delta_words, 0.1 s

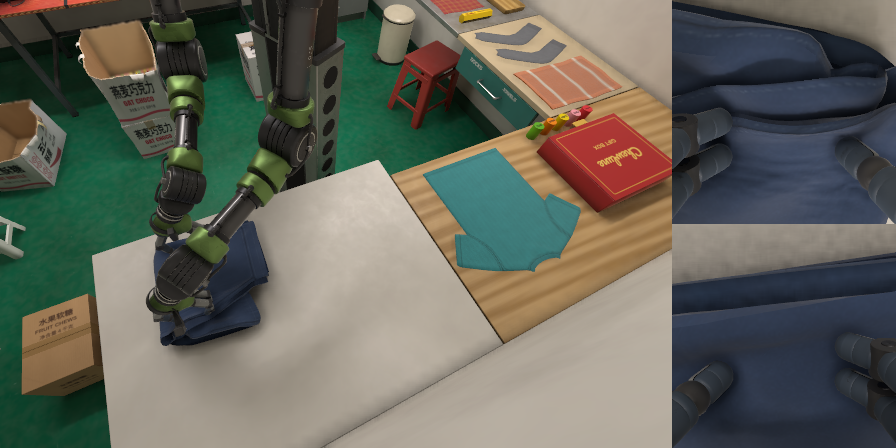R -368 807 377, 4 99 -9, 93 0 38, 59, tips 0 -39 145, 12 38 146, -12 37 146. L -323 806 198, 0 100 0, -93 0 -37, 60, tips 0 39 146, 12 -38 147, -12 -38 147. Base. Camera 865, 4 87 50, 100 -5 0

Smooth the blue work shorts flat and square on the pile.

R down 4 open 1t500500501i500500500m500500500 L down 3 tipaway 0 open 2t500502500i500501500m500499501 B500500500
